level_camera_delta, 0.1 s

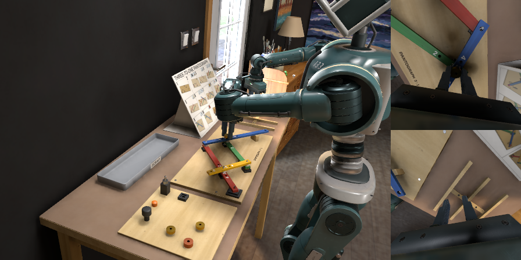R 301 544 1455, 0 100 0, -45 0 89, 30. L 158 586 1202, -1 100 -1, -67 0 74, 23. Base. Camera 642, 2 43 90, 100 -4 0

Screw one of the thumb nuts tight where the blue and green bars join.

R500500500 L501500501501562499492 B500500500
